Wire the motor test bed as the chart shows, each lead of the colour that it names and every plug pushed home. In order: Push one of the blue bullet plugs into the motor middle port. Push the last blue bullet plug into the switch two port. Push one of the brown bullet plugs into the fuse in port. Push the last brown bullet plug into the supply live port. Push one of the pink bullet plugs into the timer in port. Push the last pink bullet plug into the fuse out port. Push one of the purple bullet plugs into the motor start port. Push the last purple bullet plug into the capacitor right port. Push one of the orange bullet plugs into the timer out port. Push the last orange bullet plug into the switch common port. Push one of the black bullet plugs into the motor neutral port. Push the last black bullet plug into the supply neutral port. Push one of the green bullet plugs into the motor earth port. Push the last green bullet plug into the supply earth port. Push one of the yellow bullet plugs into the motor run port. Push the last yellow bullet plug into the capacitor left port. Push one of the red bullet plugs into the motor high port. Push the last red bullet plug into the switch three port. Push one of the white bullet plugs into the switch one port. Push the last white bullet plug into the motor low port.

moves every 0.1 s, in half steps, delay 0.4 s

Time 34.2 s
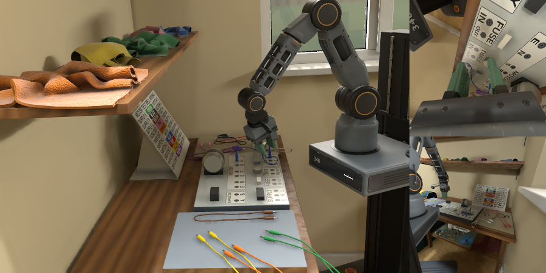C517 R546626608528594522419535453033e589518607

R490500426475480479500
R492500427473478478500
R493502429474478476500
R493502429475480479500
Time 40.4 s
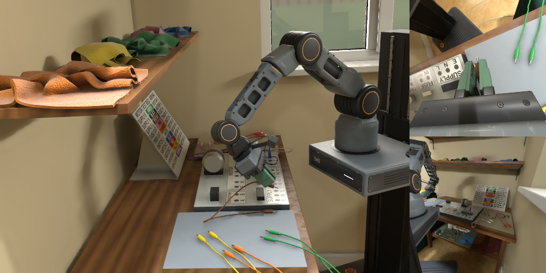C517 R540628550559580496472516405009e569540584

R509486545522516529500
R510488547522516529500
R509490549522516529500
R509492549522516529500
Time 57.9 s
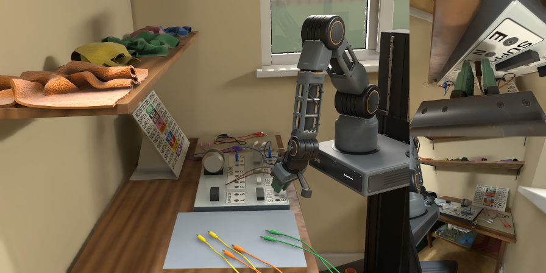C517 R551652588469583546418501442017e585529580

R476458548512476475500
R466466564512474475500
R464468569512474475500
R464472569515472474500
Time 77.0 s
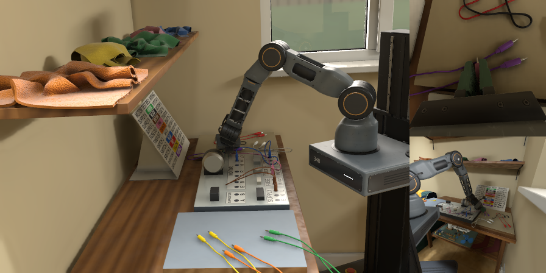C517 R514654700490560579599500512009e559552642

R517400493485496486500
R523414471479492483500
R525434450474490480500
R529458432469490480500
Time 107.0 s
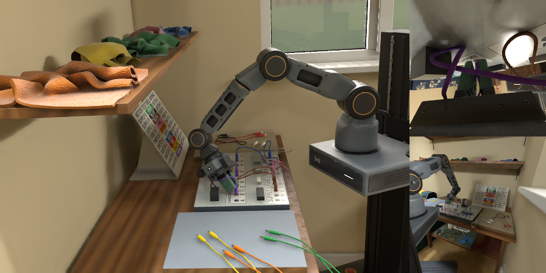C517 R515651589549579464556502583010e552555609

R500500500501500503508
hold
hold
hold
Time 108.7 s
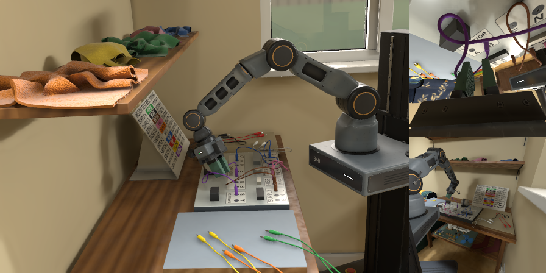C517 R507636586539589477557496582017e558545605

R498500423525500526500
R500504424524500528500
R501506425526500528500
R504510424524502528500
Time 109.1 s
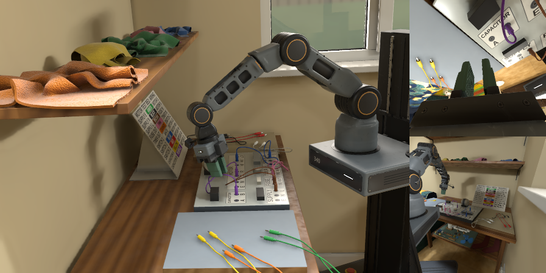C517 R504629569522597497559489580017e564541593

R505510427523502529500
R508514430523500529500
R510514431523500529500
R510514434521500530500
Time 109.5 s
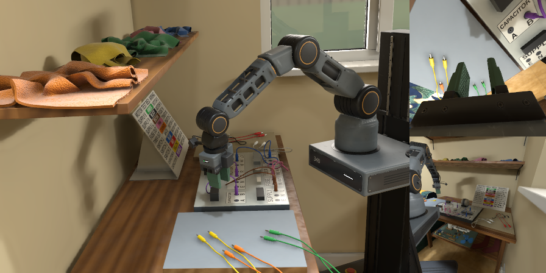C517 R503630552503599516562486577033e568542582

R512514435520500532500
R515516438520500532500
R517518439522500533500
R517518444520498532500
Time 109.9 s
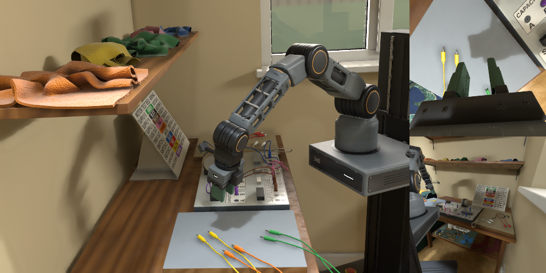C517 R505632537483593532566486574033e571548570

R519518444520498532500
R519522447517498533500
R522528451517498533500
R519538462514498529500
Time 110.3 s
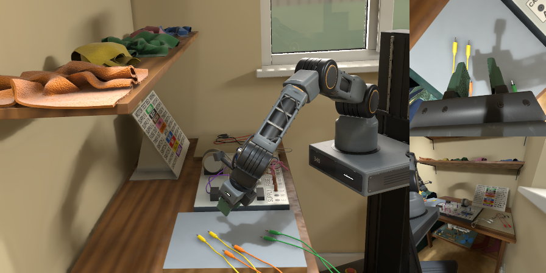C517 R507635524463581546569491572033e576558559

R513546473512498521500
R506546487505500512500
R501536498
R499518502
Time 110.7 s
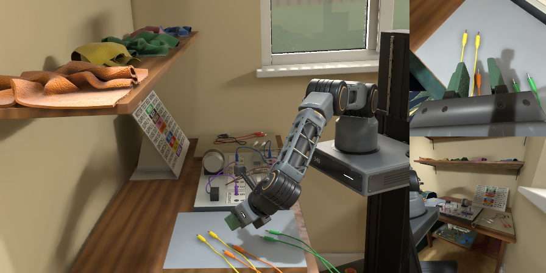C517 R511640513446563555570497572033e581572549

hold
hold
hold
R496506503500498500483
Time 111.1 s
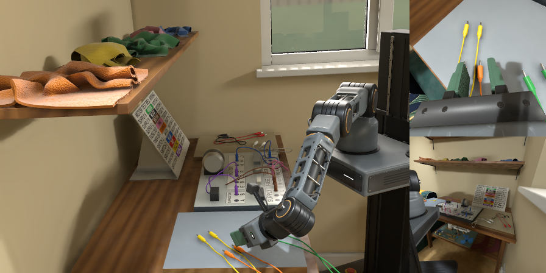C517 R513648509440555558570501572033e583585546

R493510501503498499500
R495512502
R497512501
R500512500
R500514500
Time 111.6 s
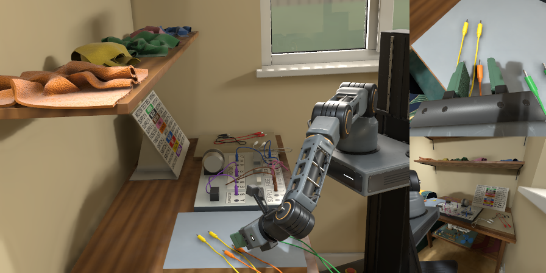C517 R513649510439555558569501572033e583585546

R502510501
R504506504
R506502505
R506500505
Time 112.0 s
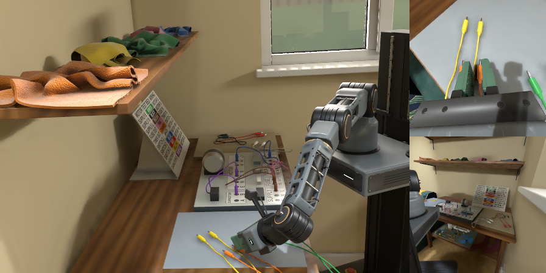C517 R512652510439554558569499572016e582589546

R506500505
R504500504
hold
hold
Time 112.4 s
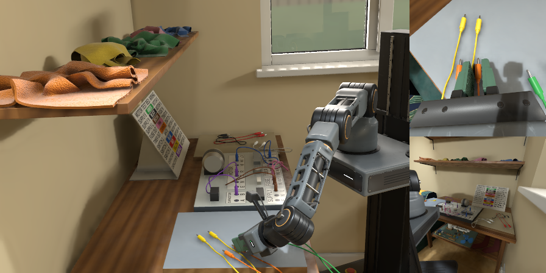C517 R513654510439554558569500572016e583588546

hold
hold
R500502500
R500508500
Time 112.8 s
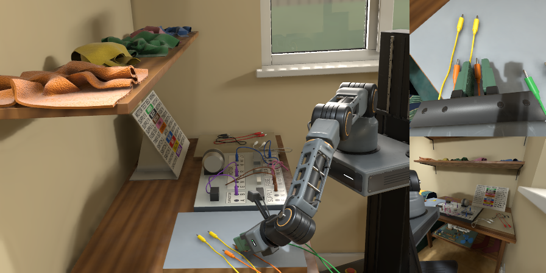C517 R514654511439554558569500573016e583586546

R500510500
R502512501
R500500500
hold
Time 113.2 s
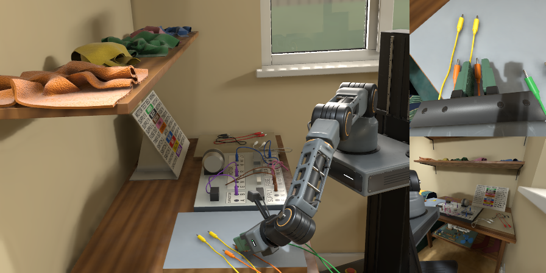C517 R514654511439554558569500572016e583586546

hold
hold
hold
hold
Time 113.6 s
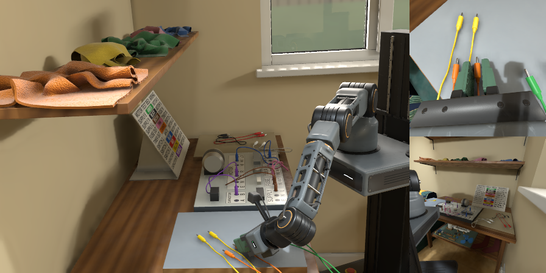C517 R514655511439554558569500572016e583588546

hold
R499500502500500500483
hold
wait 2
R502500501
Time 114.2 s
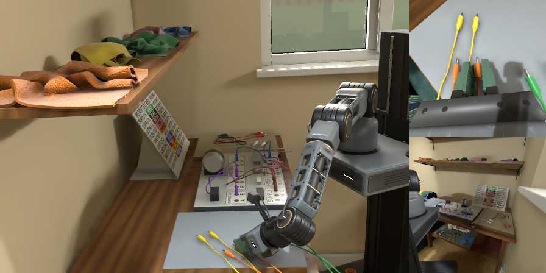C517 R514655511439554558569500572016e583588546

hold
hold
hold
R500474500497498501500
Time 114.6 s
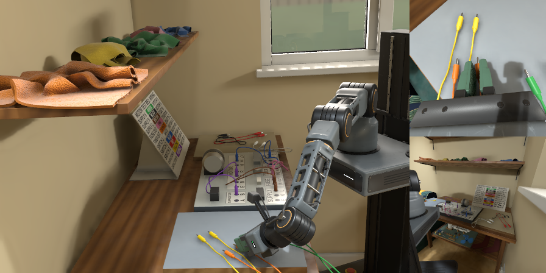C517 R514655511439554558569500572010e583587546

R499448502496498500500
R500432518489498499500
R501440538481496497500
R504448560475494497500
R507454572472494497500
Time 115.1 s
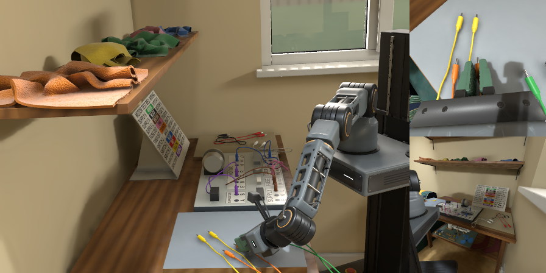C517 R514653511439554558569500573009e583585546

R512460584470496497500
R513460591467494495500
R517464597465494494500
R518468598466494492500
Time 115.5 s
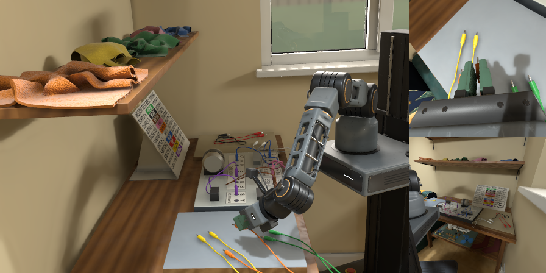C517 R514641518437561548566509575009e583561552

R521470597468494493500
R522472600468494493500
R525476599467496490500
R528480601466496488500
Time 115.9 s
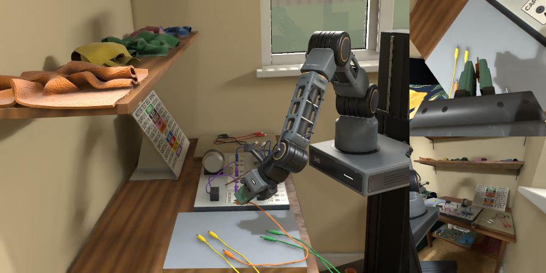C517 R517632536437572529563525574009e586536568

R528484601469496487500
R530488602470498485500
R531492600469498482500
R532496598470498479500
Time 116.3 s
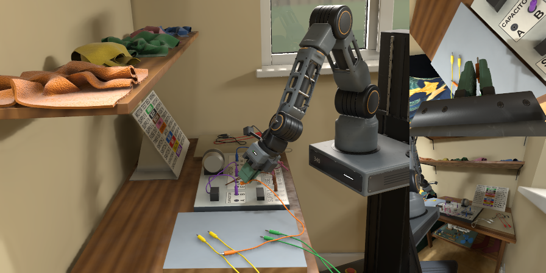C517 R521627557440579508561540569009e592521587

R534498595474500476500
R534500590478500473500
R534500588479502470500
R534500590480502468500
